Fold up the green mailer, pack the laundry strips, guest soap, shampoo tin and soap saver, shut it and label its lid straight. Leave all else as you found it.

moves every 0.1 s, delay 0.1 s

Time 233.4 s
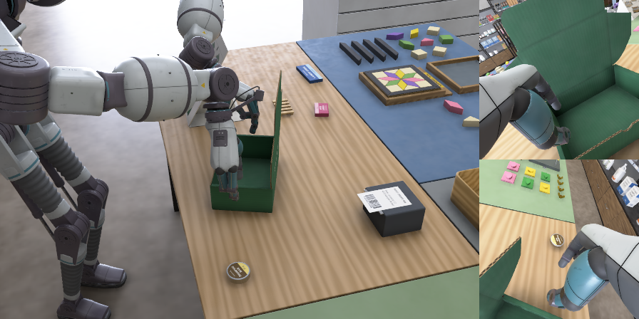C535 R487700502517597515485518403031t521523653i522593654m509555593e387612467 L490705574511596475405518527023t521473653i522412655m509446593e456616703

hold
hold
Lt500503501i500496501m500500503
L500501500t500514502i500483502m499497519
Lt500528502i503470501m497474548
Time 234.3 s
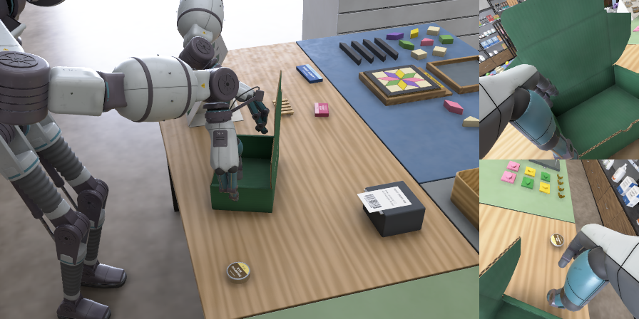C535 R487700502517597515485518403031t521523653i522593654m509555593e387612467 L490705574511596475405518527106t522509653i529376655m505389655e456616703

hold
Lt500501500
R500501498500498500500 L501497504500499500500t500492502i500501500m500503500
R500502492499492500500 L503483517501497501500t500488502i500505500m500508500
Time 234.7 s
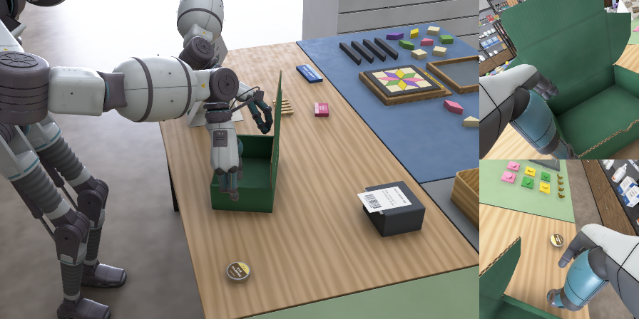C535 R487700502517597515486518403031t521523653i522593654m509555593e387612467 L490705574511596475405518527119t521514652i530373654m506371655e456616703

R500503487498486500500 L505469530501496502500t500486501i500507500m500510500e494476527
R499503485497483500500 L506465538502495502500t500488500i500506499m500511500e491471532
R498504484497482500500 L508470541502495502500t500497500m500511500e489475532
R499503483497482500500 L512478541502495502500t500497500i500505499m500505500e487480533
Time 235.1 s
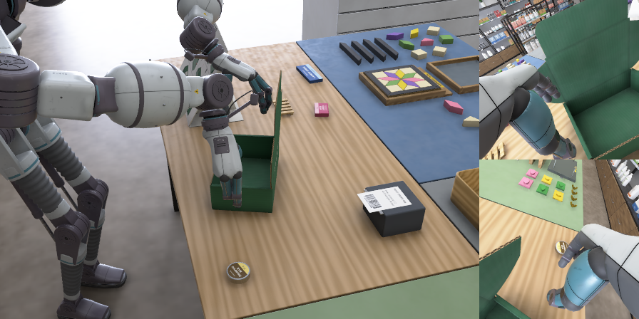C535 R487702496513598515506514401031t521523653i522593654m509555593e383612464 L492693587511597478403516521093t521497653i530384655m506383655e453608713

R500505483498482500500 L516489541502495502500t500498500i500502500m500504500e487486530
R501504483498483499500 L520497542502495502500i500503500e487491528
R499505483498483499500 L521503544503495502500t500498500i500501500e487496527
R499504484497482500500 L523507546503494502500t500490500i500506500m500504499e487499526
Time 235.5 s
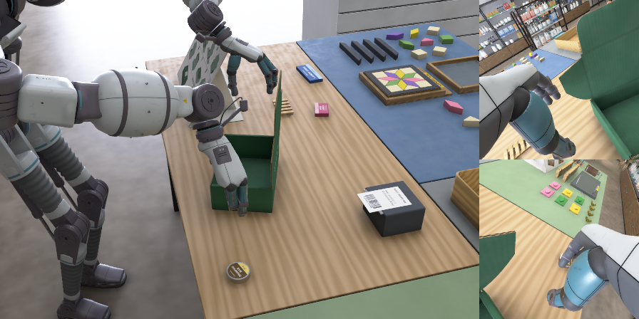C535 R487703489509599514532510406031t521523653i522593654m509555593e376611461 L499689605510598481402513514087t521495653i530387655m506389655e447601727

R500503484497482500500 L524508546502494502500t500499500i500501500m500501500e486499525
R500504484498483499500 L524509546502495502500t500497500i500501500m500501500e486500523
R499504483498483499500 L525509545502495501500t500505500m500498501e487500521
R499505483498483500500 L524510546502495501500m500499500e488501519
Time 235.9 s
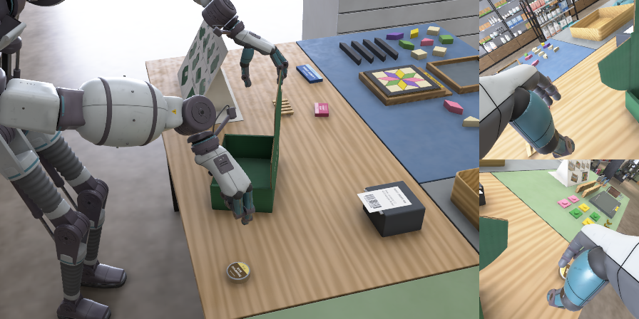C535 R487705481505599511559506419031t521523653i522593654m509555593e367611457 L511692628508599485401509506081t521492653i530390655m506390655e439601740

R499504483498483500500 L524510546502494501500e488501519
R500503484498483499500 L525508545502494501500e489501516
R500504484498483499500 L524510546503495502500e490502514
R500504484498483499500 L524509546502495502500e490501513
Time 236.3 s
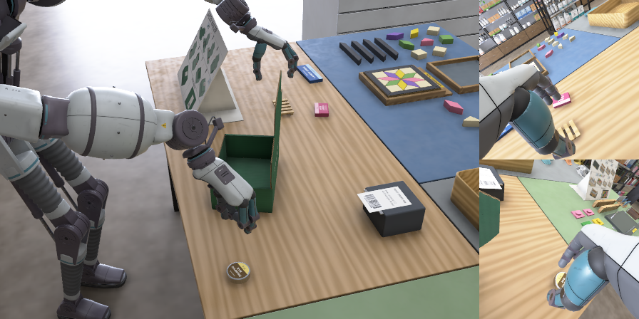C535 R487706475503600508575503434031t521523653i522593654m509555593e363611455 L520696646507599488400507499085t521495654i530390655m506389655e435602746

R499503484498482500500 L524509546502495501500e491501511
R499503483498482500500 L525509546502494501500e492502510
R499504483498483500500 L524510546502494501500e494503508
R499505484498483500500 L524510546502495501500e495503507
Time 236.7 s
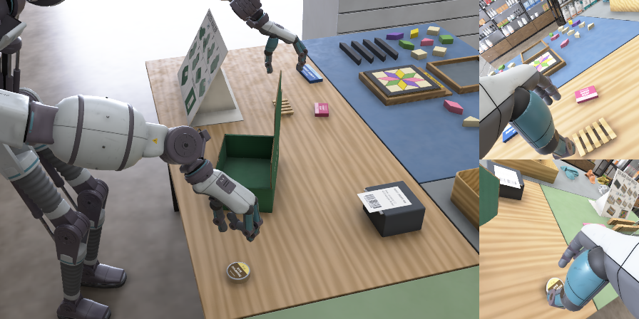C535 R487708467500600504590501457031t521523653i522593654m509555593e359610454 L530700666505599491401505491085t521495653i530390655m506389655e431602751

R500503484498483499500 L525508545502495501500e496502505
R500503484498483499500 L524509545502495501500e497501503
R499504485498484500500 L524509546502494501500
R500503491499491500500 L524509546502494501500
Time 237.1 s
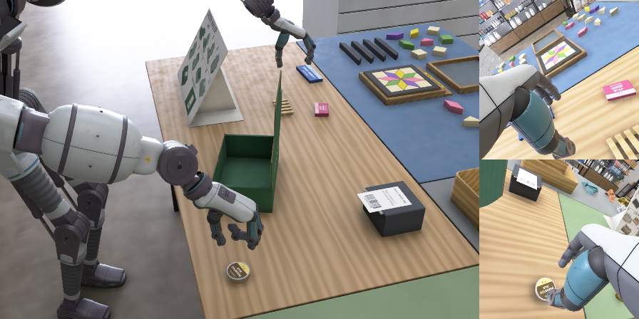C535 R487709460500600501598500481031t521523653i522593654m509555593e357610453 L540704686504600494401503484085t521495653i530390655m506389655e430603753

R500501497 L524510546503495501500e502505498
R500499500500500500500 L524509546503495501500e504503496
L525508545502495501500e504505495
L524509546502494501500e506508493
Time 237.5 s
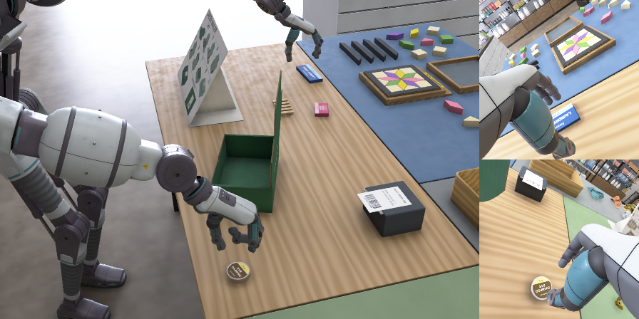C535 R487710459500600500599500486031t521523653i522593654m509555593e356610453 L550708707501600498403501476085t521495653i530390655m506389655e430605752

L522507542502495500500e506507493
L513505525502497500500
hold
R500500500
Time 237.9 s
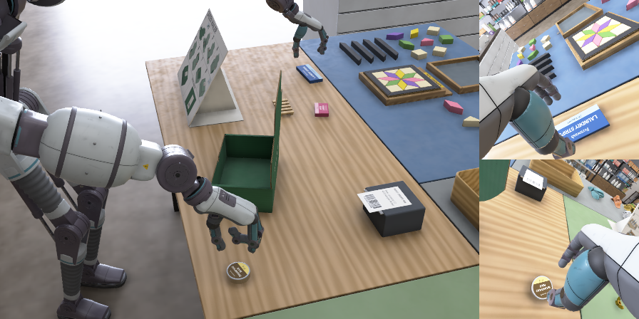C535 R487710459500600500599500486031t521523653i522593654m509555593e356610453 L557711721500600500404500470085t521495653i530390655m506389655e432608750

hold
hold
hold
R501499501 L501500500
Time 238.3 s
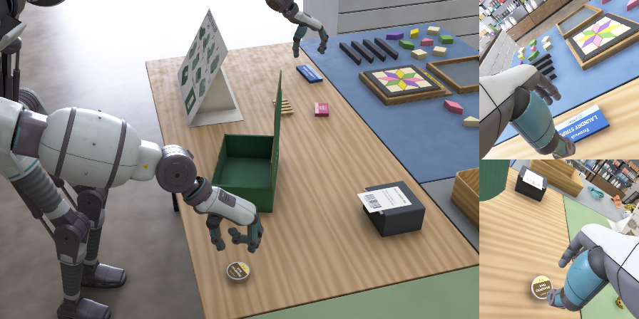C535 R487710459500600500599500486031t521523653i522593654m509555593e357610453 L557711721500600500405500470085t521495653i530390655m506389655e432608750

R502498501 L502499501
R502497501
hold
hold
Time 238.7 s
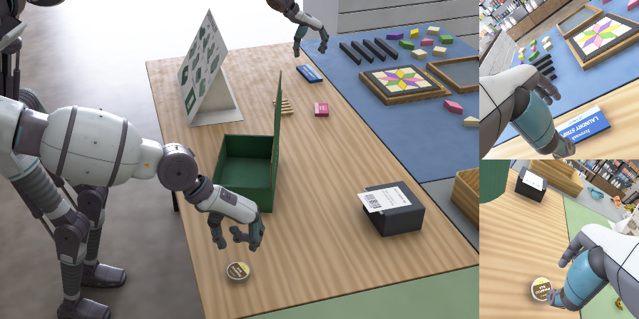C535 R488709459500600500599500486031t521523653i522593654m509555593e357610453 L558710721500600500405500470085t521495653i530390655m506389655e433608749

hold
Rt500499501i500502501
Rt500492502i501509502m499499511
Rt500480502i501522502m497515539
Rt501474500i505529499m497541555
Rt501473497i507526497m498565546
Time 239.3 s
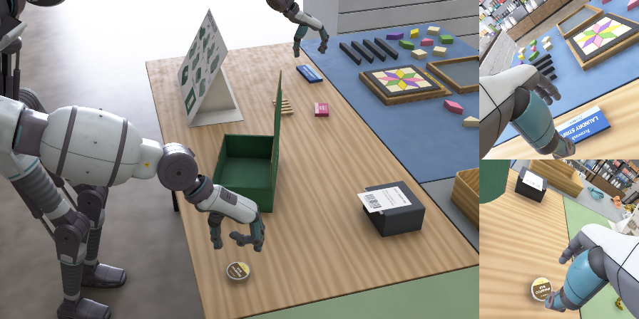C535 R488709459500600500599500486055t521509655i522609657m507559620e357610453 L558710721500600500405500470085t521495653i530390655m506389655e433608749

Rt500481496i507515497m500556522
Rt500490498m500533506
Rm500517500
hold
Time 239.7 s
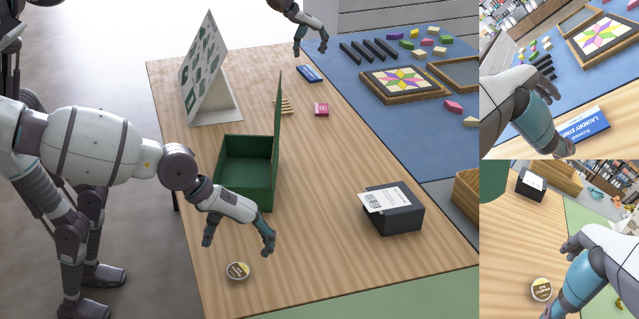C535 R488709459500600500599500486119t521486652i530629653m506625655e357610453 L558710721500600500405500470085t521495653i530390655m506389655e433608749

hold
hold
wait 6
L501522500t500498500i500501500m500503500
L502542499500501500500t500496500i500505500m500505500
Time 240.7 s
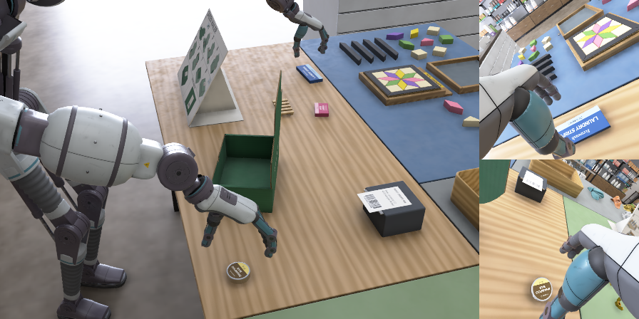C535 R488709459500600500599500486119t522487652i530629653m506630654e357610453 L558710721500600500405500470085t521495653i530390655m506389655e433608749

L502545499i500508500m500505500e509522487
L503532500t500496500i500503500m500505500e507514489
L500525500t500496500i500503500m500505500
L498523500i500502500
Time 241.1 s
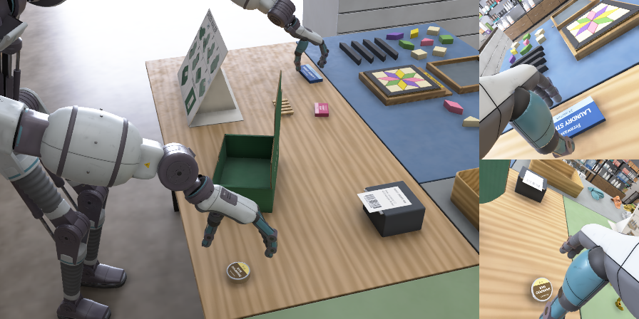C535 R488709459500600500599500486119t522486652i530630653m506630654e357610453 L559728721500600500404500471074t522490653i530396655m506395655e437617744

L499514499t500496500
Lm500501500
Lt500490500i500506500m500504500
L500507501t501484499i500511499m500506499
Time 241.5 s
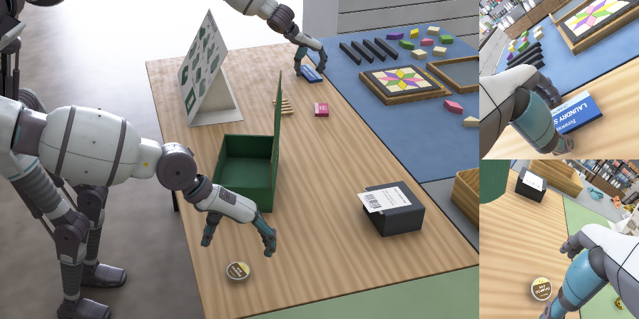C535 R487709459500600500599500486119t522486652i530630653m506630654e357610453 L558731720501600500404501471070t521487653i529397655m506398654e437619743

Lt501483498i500512499
L500506502t501485498i500510499m500506499
L500503502t501487499i500508500m500507500
L500501501t500491499i500508499
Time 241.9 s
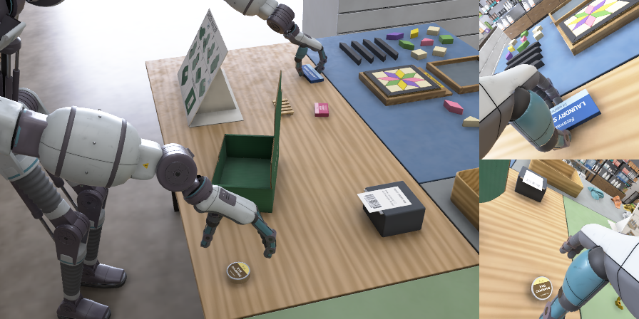C535 R487709459500600500599500486119t522486652i530630653m506630654e357610453 L558731720501600500404500471052t522477652i529405654m506404654e437619743

L500501501i500509499m500506500
L500502501t500489499i500509499m500507499
L499505501
L499507501
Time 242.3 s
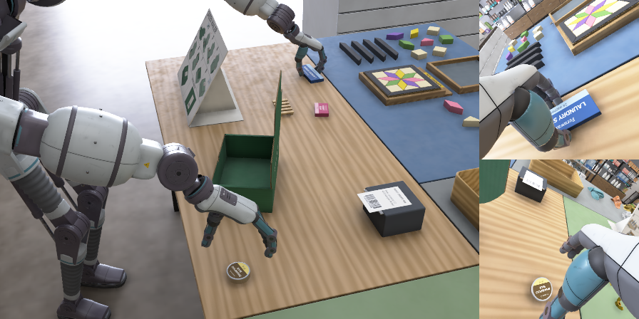C535 R488709459500600500599500486119t522486652i530630653m506630654e357610453 L559731720501600500404500471050t522477653i529407654m506406654e437619743

hold
hold
hold
hold
hold
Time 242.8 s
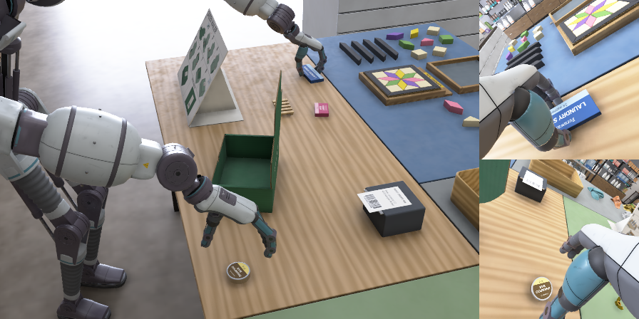C535 R487709459500600500599500486119t522486652i530630653m506630654e357610453 L559731720501600500404500471050t522477653i529407655m506406654e437619743

hold
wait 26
L499494501
L499480498e497485506
L499465485500501500500e497477506
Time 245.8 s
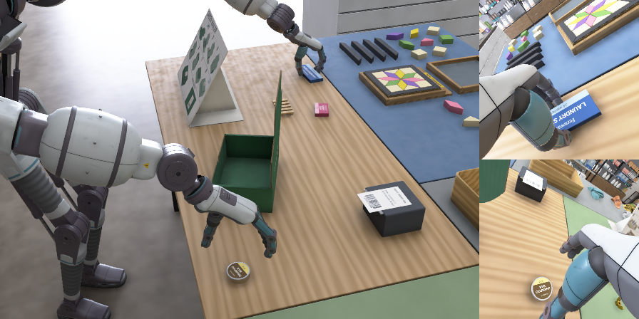C535 R487709459500600500599500486119t522486652i530629653m506630654e357610453 L558730721500600500404500471050t522478653i529407655m506407654e437619743

L495460469500503500500e498476504
L491464461500503500500e500480502
L490468458500503501500e500482500
L488476458500503501500e501485498
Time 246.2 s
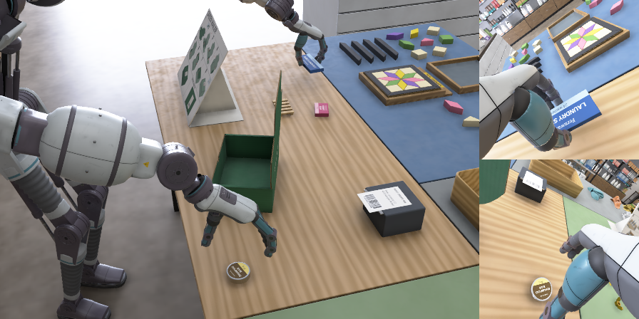C535 R487709459500600500599500486119t522486652i530630653m506630654e357610453 L556713707501600500403501474050t522478653i529407655m506407654e435609746

L485483457500503501500e502488497
L480491456500504501500e502492497
L476494454500504501500e503494496
L475496453500503501500e504494493
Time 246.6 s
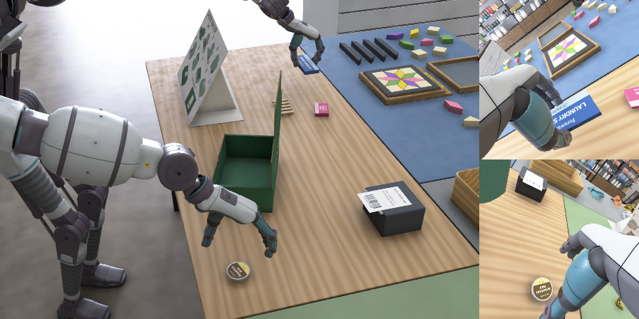C535 R488709459500600500599500486119t522486652i530630653m506630654e357610453 L549707689501600500402501480050t522478653i529407655m506407654e436604745

L474499452500503501500e506496491
L475499452499503500500e507497489
L474500453499503501500e508498488
L475499453500503501500e509498485
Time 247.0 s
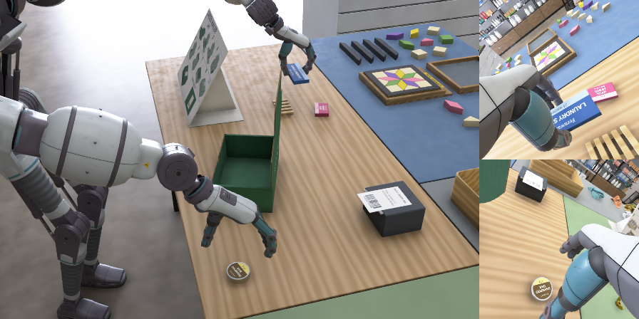C535 R488709459500600500599500486119t522486652i530630653m506630654e357610453 L538705668501600500401501484050t522478653i529407655m506407654e438602742

L473501452500504501500e511500483
L474499452500504500500e511499482
L474500453500503501500e512499479
L474499453500503501500e512499477
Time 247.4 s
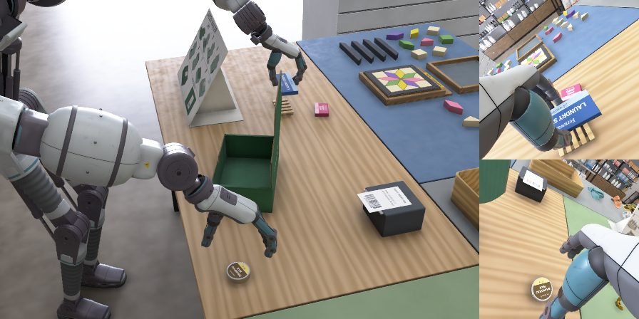C535 R487709459500600500599500486119t522486652i530630653m506630654e357610453 L527705647501600500401501489050t522478653i529407655m506407654e443602735

L474499452500503501500e512500475
L474500452500503500500e512501474
L474499452500504500500e512500472
L473500453500504501500e512501471
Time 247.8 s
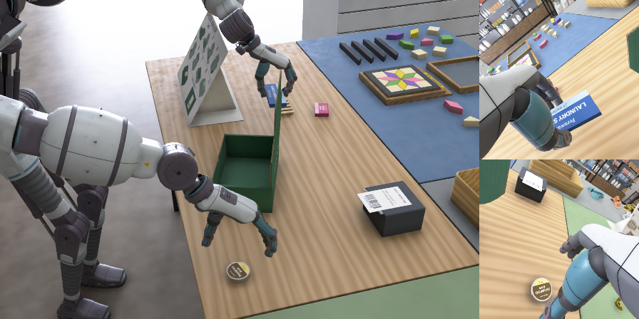C535 R488709459500600500599500486119t522486652i530630653m506630654e357610453 L515704623501600500400501494050t522478653i529407655m506407654e450601721

L474499453500503501500t499487498i500506499e512501469
L474499452500503500500e512502467
L474498452500503500500e511502465
L474499453500503501500e509502464
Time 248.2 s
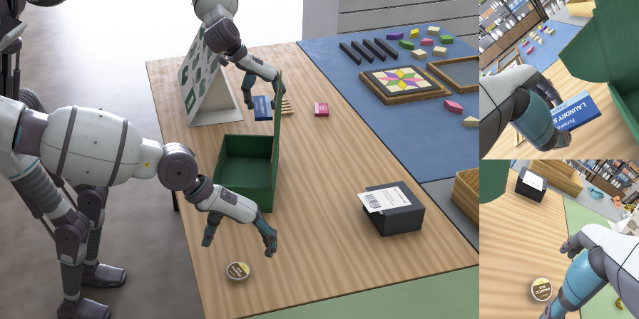C535 R488709459500600500599500486119t522486652i530630653m506630654e357610453 L504704603501600500400501499050t521478653i529407655m506407654e455602707

L474499453500504500500e508502462
L474499453500504500500e508502461
L473499453500503500500e507504460
L474498452500503500500e505504459
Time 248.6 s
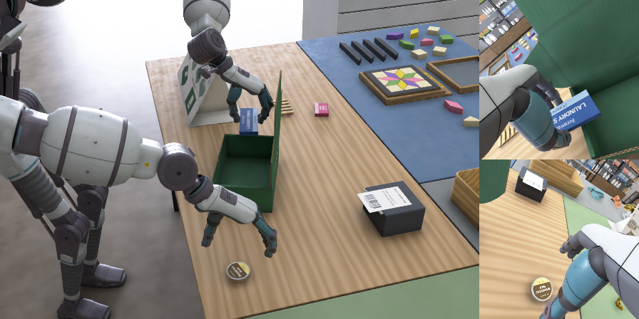C535 R487709459500600500599500486119t522486652i530630653m506630654e357610453 L494704585500600500400500503050t521478653i529407655m506407654e458603695

L475497452500503500500e503503458
L475500453499503501500e502504458
L478500454499503500500e500505458
L488502454500504500500e498507459
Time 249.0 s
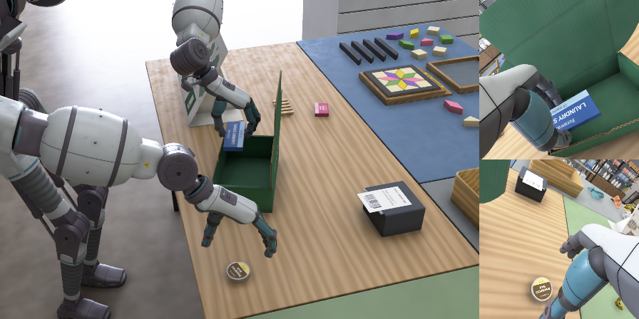C535 R487709459500600500599500486119t522486652i530630653m506630654e357610453 L484703564500600500400500508050t521478653i529407654m506407654e460604677

L501505455500504500500e497509460
L514511458500503500500t501487498e496512463
L522516464499503500500e496516468
L520526478e496521479
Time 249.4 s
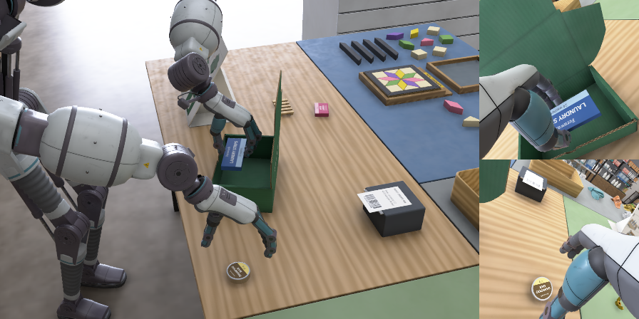C535 R487709459500600500599500486119t522486652i530630653m506630654e357610453 L486706545500600501401500513050t521478653i529407654m506407654e459608659

L513538492e497526488
L508543499e497528492
L507541501e496527493
L505533501e496522495
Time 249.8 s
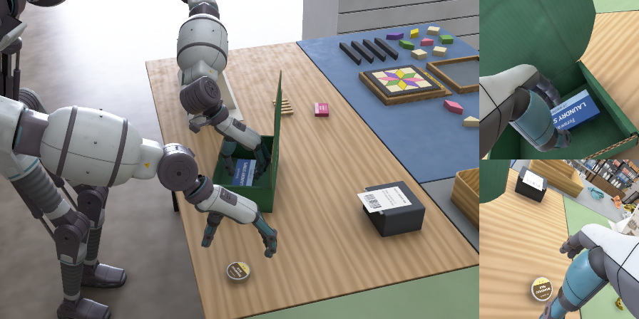C535 R488709459500600500599500486119t522486652i530630653m506630654e357610453 L491722541499600500401499514050t521478653i529407654m506407654e458618651

L502524501e497516496
L500514502500500499500
hold
L500501501
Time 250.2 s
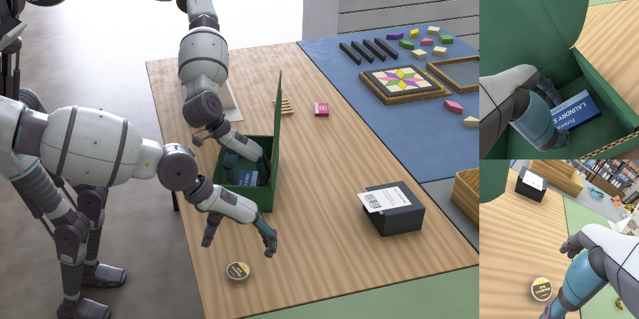C535 R488709459500600500599500486119t522486652i530630653m506630654e357610453 L492730541500600500401500514050t521478653i529407654m506407654e456625649

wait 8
L500502500t501492499i500504500m500504499
L500503500t500498500i500501500m500501500
L500502501t500501500i500499500m500499500
L500501501
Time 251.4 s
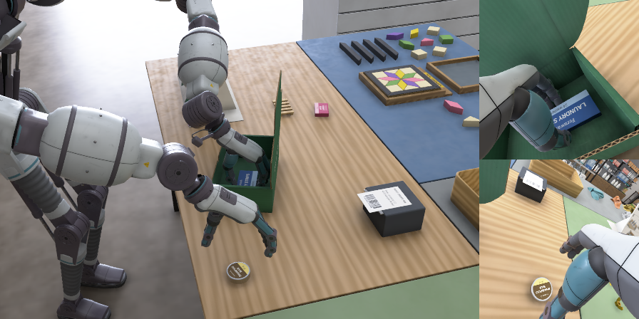C535 R487709459500600500599500486119t522486652i530630653m506630654e357610453 L492730541501600500401501514051t521478653i530407655m506406654e456625650

L501500500t500501500i500499500m500499500
L500495500t500501500i500499500m500499500
L498475500t500503500i500495500m500496500
L497454500t500507500i500493500m500493500e505470508
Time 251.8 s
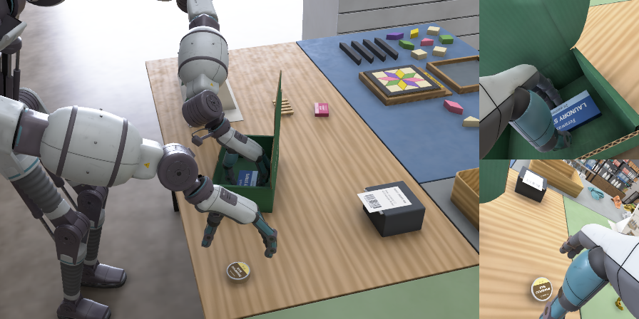C535 R488709459500600500599500486119t522486652i530630653m506630654e357610453 L492729541500600500401500514055t521480653i530405655m506405654e457625650

L496444500t500509500i500490500m500490500e505462508
L493447503t500509500i500491500m500491500e504465511
L484464518e505474522
L474480534e505481533
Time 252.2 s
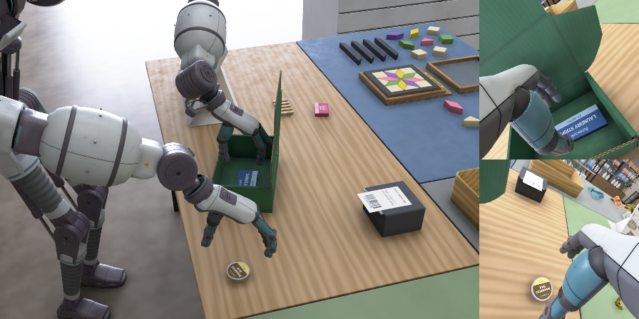C535 R487709459500600500599500486119t522486652i530630653m506630654e357610453 L489706542501600499401501514075t521489653i530394655m506394654e458612654

L470489543e505486538
L471488544500499501500e503486538
L475491543e501489537
L482492541e500489536
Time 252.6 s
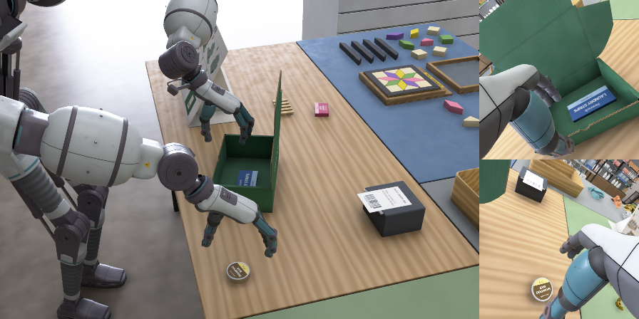C535 R488709459500600500599500486119t522486652i530630653m506630654e357610453 L477701560501600499401501513078t521491653i530393655m506393654e460604670

L492495540e499491536
L502498539e498494536
L513499537501499501500e496495535
L520502535e495497533
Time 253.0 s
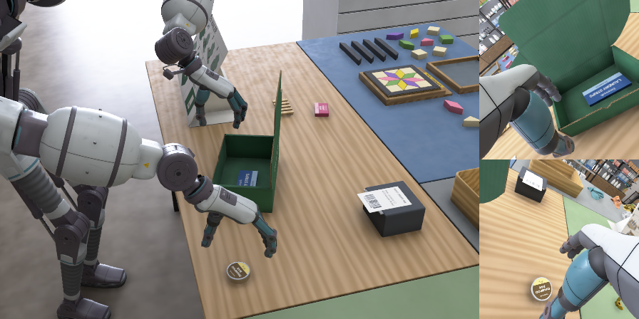C535 R488709459500600500599500486119t522486652i530630653m506630654e357610453 L474699577501600499401501513078t521491653i530393655m506393654e459600686

L529503533e495498532
L535505533e494499531
L539506532500499500500e494500530
L542504531e493500527
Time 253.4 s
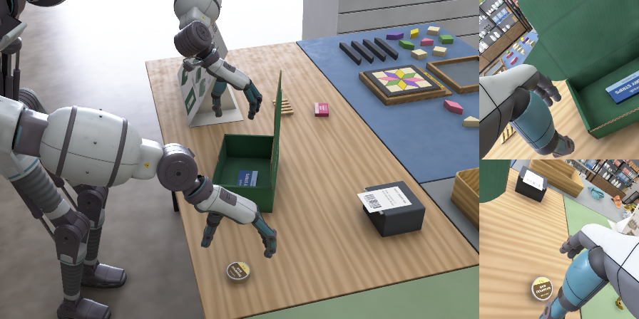C535 R487709459500600500599500486119t522486652i530630653m506630654e357610453 L487700591500600500401500512078t521491653i530393655m506393654e457600700

L543507533e494502525
L544505533e493501523
L542506532e494503520
L543504531e494502518
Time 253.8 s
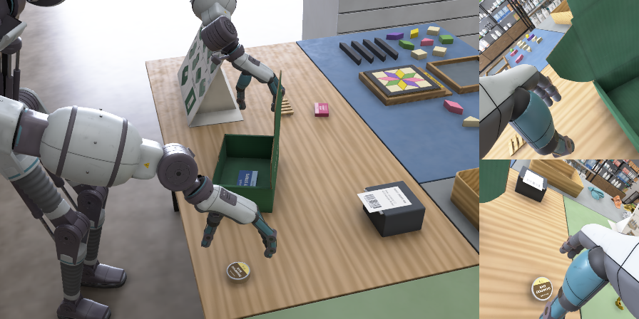C535 R488709459500600500599500486119t522486652i530630653m506630654e357610453 L506703606500600500401500511078t521491653i530393655m506393654e454600711

L542507533500499499500e495504515
L543505532e496503513
L543505532e496504511
L542506532e497506508
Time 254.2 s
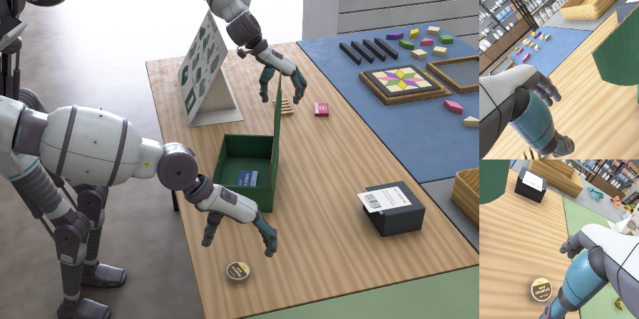C535 R488709459500600500599500486119t522486652i530630653m506630654e357610453 L524705620500600500401500511078t521491653i530393655m506393654e451601717

L543504532e498504506
L542507532500499500500e499507503
L542508532e500509501
L543504532499499499500e501507499
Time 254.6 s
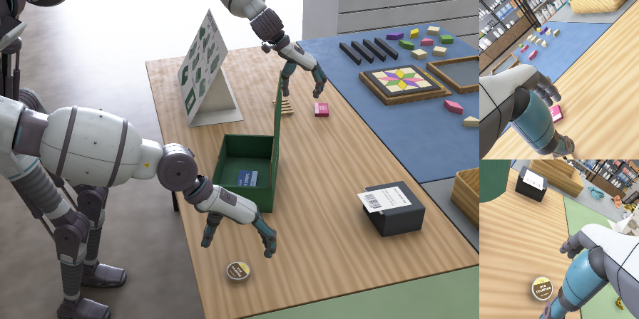C535 R488709459500600500599500486119t522486652i530630653m506630654e357610453 L545708635500600500401500510078t521491653i530393655m506393654e451604719

L542507533e502509496
L539506530500499499500
L525503518
L508502506
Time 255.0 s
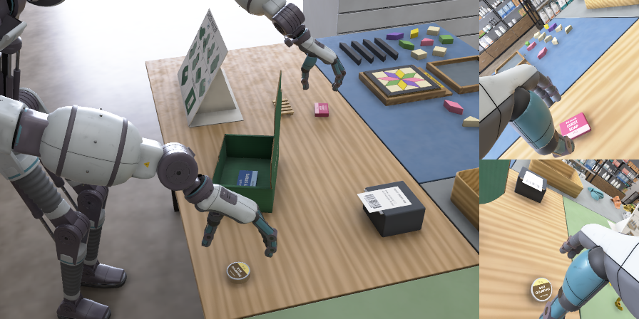C535 R488709459500600500599500486119t522486652i530630653m506630654e357610453 L560710648499600499400499509078t521491653i530393655m506393654e452608717

hold
L499499499
hold
hold
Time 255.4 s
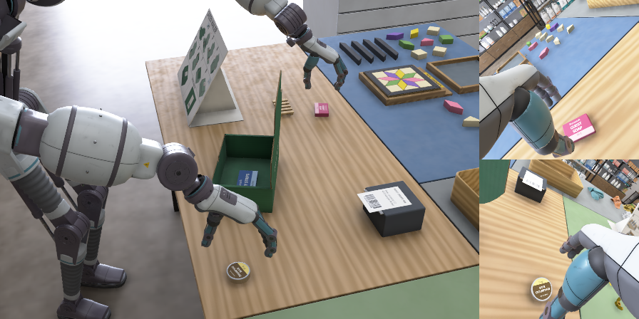C535 R487709459500600500599500486119t522486652i530630653m506630654e357610453 L560710648500600500400500509078t521491653i530393655m506393654e451608718

hold
hold
hold
hold
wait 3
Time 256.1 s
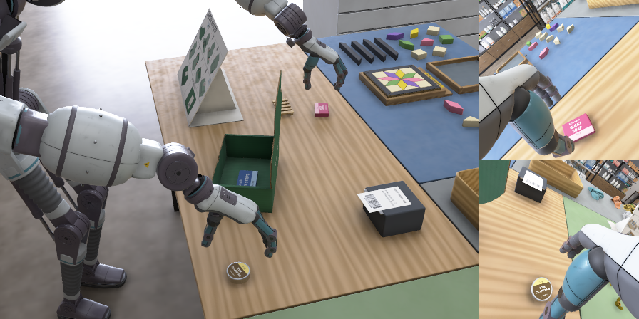C535 R488709459500600500599500486119t522486652i530630653m506630654e357610453 L560710648500600500400500509078t521491653i530393655m506393654e451608718

hold
L501522500t500496500i500503500m500502500
L502543500t500494500i500505500m500505500e504524487
L501547500t500494500i500505500e504525486
L503532500t500495500i500505500m500505500e502518491
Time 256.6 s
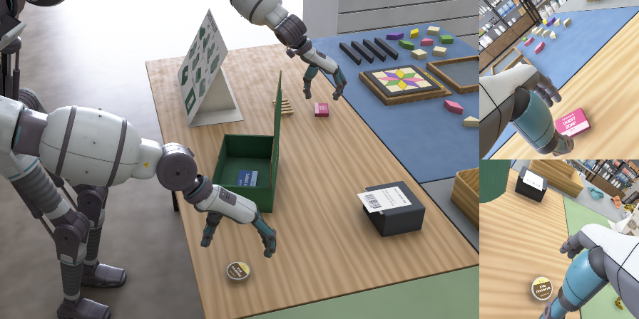C535 R487709459500600500599500486119t522486652i530630653m506630654e357610453 L560723647500600500400500509069t521486653i530397655m506397655e453616713

L500525500t500496500i500505500m500505500e501515493
L498524501t500499500i500502500m500501500
L500513501t500494500i500504500m500502500
Lt500499500i500501500
